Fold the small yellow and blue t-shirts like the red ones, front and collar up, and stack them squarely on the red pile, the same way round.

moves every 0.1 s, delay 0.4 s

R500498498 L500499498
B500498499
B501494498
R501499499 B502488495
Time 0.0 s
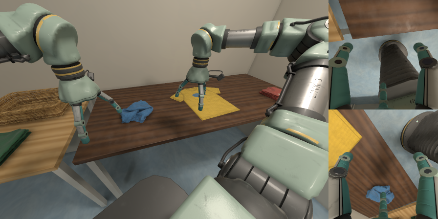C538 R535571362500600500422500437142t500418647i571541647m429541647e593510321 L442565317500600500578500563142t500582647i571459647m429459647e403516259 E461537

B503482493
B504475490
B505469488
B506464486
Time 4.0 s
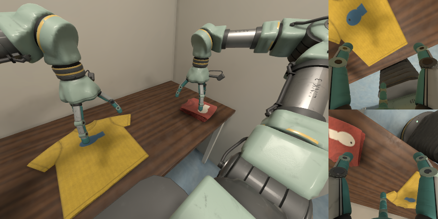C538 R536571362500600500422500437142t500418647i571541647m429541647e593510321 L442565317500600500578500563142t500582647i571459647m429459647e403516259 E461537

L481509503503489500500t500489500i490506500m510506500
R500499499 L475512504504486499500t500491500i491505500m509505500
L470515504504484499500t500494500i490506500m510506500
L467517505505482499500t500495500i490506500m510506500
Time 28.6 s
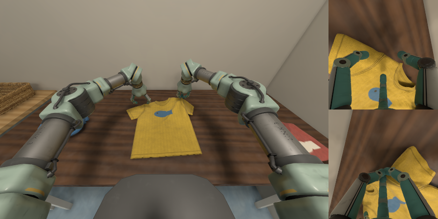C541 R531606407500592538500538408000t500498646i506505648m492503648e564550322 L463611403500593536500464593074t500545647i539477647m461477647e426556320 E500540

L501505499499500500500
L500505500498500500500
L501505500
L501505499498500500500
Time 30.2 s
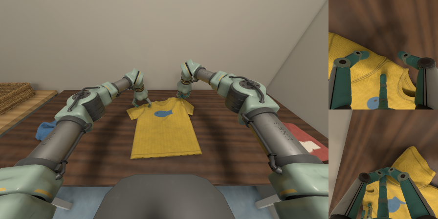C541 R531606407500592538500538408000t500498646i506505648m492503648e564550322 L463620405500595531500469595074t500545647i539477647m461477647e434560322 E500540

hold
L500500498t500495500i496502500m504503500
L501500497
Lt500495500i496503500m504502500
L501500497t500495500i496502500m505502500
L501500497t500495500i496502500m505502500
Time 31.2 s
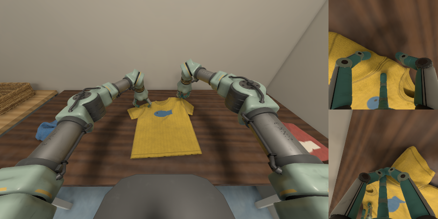C541 R531606407500592538500538408000t500498646i506505648m492503648e564550322 L464620405500595531500469595062t500538647i535480647m466481647e434561322 E500540

L501500498t500494500i496502500m505502500
L501500498t500494500i496502500m505502500
L502500498t500494500i496502500m505502500
L502500497t500495500i496502500m504502500
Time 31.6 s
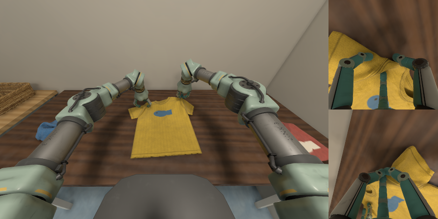C541 R531606407500592538500538408000t500498646i506505648m492503648e564550322 L464620405500595531500469595050t500531647i529483647m470484647e434561322 E500540

Lt500495500i496502500m504502500
L501500497t500495500i496502500m504502500
Lt500495500i496502500m504502500
L501500497t500495500i496502500m504502500
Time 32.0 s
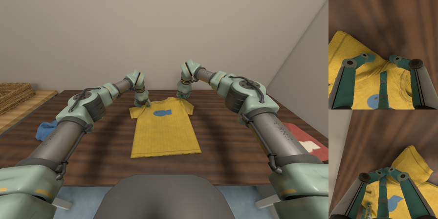C541 R531606407500592538500538408000t500498646i506505648m492503648e564550322 L465621404500595531500469595038t500524647i525486646m475486647e434561322 E500540

Lt500495500i496502500m504502500
L501500498t500495500i496502500m505502500
L501500498t500495500i496502500
Lt500495500i496502500m505502500
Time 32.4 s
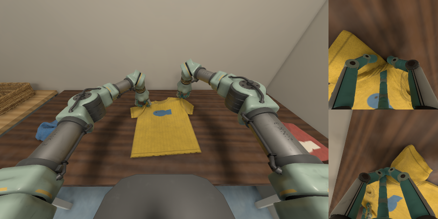C541 R531606407500592538500538408000t500498646i506505648m492503648e564550322 L465621404500595531500469595027t500517647i520488646m479489647e434561322 E500540

L501500497t500494500i496502500m505502500
L501500497t500494500i496502500m505502500
L501500497t500494500i496502500m505502500
Lt500494499i496502500m505502500
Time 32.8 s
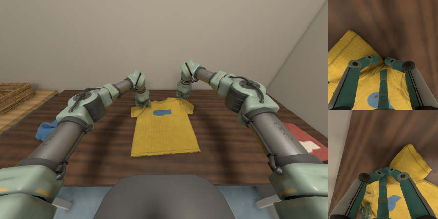C541 R531606407500592538500538408000t500498646i506505648m492503648e564550322 L465621404500595531500469595016t500511647i516491646m483491647e434561322 E500540

L501501498t500494499i496502500m506502500
L501501498t500497499i495502500m502500499
Li495503499
Li494503499
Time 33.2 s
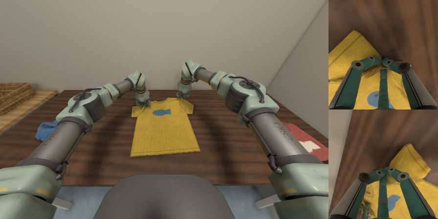C541 R531606407500592538500538408000t500498646i506505648m492503648e564550322 L466621404500595531500469595007t500506648i512493647m486493647e434561322 E500540

Lt500490495i491505495m510505495
Lt500478486i477513483m525513484
Lt500468476i465520468m536520470
Lt500465473i463522463m538522465
Lt500466473
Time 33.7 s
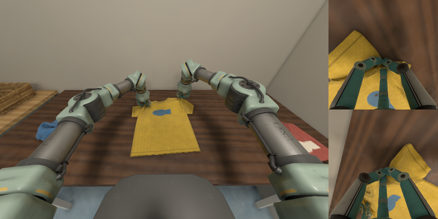C541 R531606407500592538500538408000t500498646i506505648m492503648e564550322 L466621404500595531500469595006t500506649i510494648m486493647e434561322 E500540

hold
R501497498 L501497497
L501493497
R500495497 L502486498501500500500
R500493496 L502480498
R500491496501500500500 L502475498502500500500
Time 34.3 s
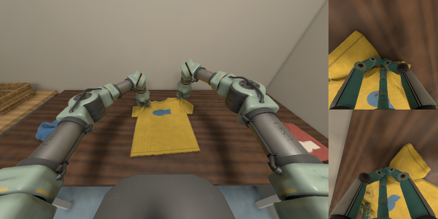C541 R531606407500592538500538408000t500498646i506505648m492503648e564550322 L466621404500595531500469595003t500504648i510494647m488493647e434562322 E500540

R501490496 L501472497502500500500
R500489495 L501472497503500500500
R501487495 L500472497503500500500
R500486494 L500472496504500500500
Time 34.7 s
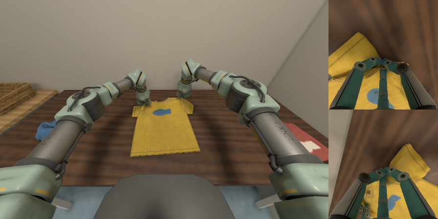C541 R531604407500592538500538408000t500498646i506505648m492503648e565549321 L467617403500595532500468595003t500504648i510494647m488493647e433558321 E500540

R500486494501500500500 L499472496
R500485493 L500472496503500500500
R500485493 L500472496503500500500
R500486494 L500474496503500500500
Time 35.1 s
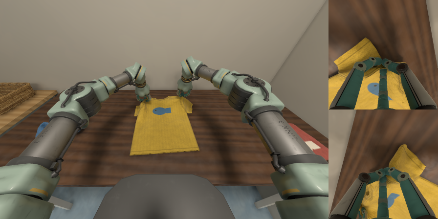C541 R531601406500592539499539408000t500498646i506505648m492503648e566547321 L467608403500594535500465594003t500504648i510494647m488493647e430553321 E500540

R500487494 L499478496503500500500
R500489495 L500483497
R501492496 L500487498
L500492498
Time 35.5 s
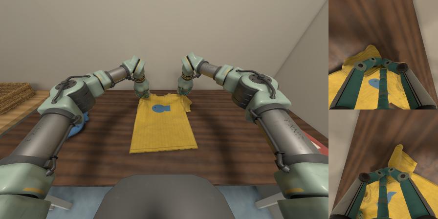C541 R531597405500592540500540408000t500498646i506505648m492503648e568545320 L467600403500592538500462592003t500504648i510494647m488493647e428549321 E500540

hold
hold
R500498498501500500500 L500498498
hold
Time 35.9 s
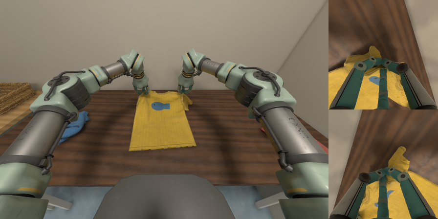C541 R531593403500592540499540408000t500498646i506505648m492503648e569542320 L467593402500591541500459591003t500504648i510494647m488493647e427546320 E500540

hold
hold
hold
hold
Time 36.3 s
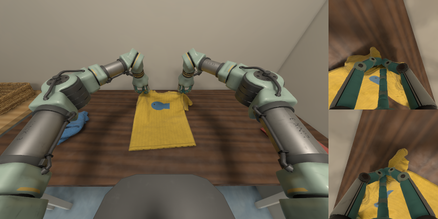C541 R531593403500591540499540409000t500498646i506505648m492503648e570542320 L467593402500591540500460591003t500504648i510494647m488493647e427545320 E500540

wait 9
R500494498501500500500 L500493499502500500500
R500488498503500500500 L500487499503500500500
R500479499505500500500 L500479500505500500500
R501473499506500500500 L500474500506500500500
R501469499507500500500 L501470500507500500500
R501467499508500500500 L501467500508500500500
R501465500509500500500 L501465501509500500500
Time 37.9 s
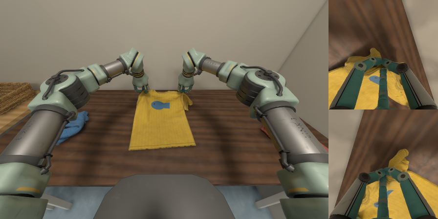C541 R531591403500591542500542409000t500498646i506505648m492503648e571541319 L467591402500591542500458591003t500504648i510494647m488493647e426544319 E500540

R501465500509500500500 L500465501509500500500
R501465500509500500500 L500465501509500500500e498492498
R500465500508500500500 L500465501509500500500
R500464500509500500500 L500465501509500500500
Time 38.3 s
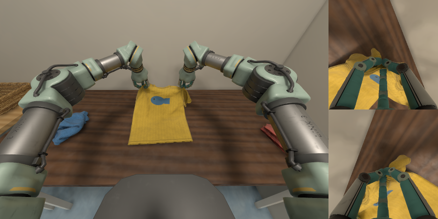C541 R531581404500587550500550413000t500498646i506505648m492503648e574535318 L467581403500587550500450587003t500504648i509494647m488493647e424539318 E500540

R500465500509500500500 L500465501509500500500
R500465500509500500500 L501465501508500500500
R501465500509500500500 L501464501509500500500
R501465500508500500500 L500465501509500500500
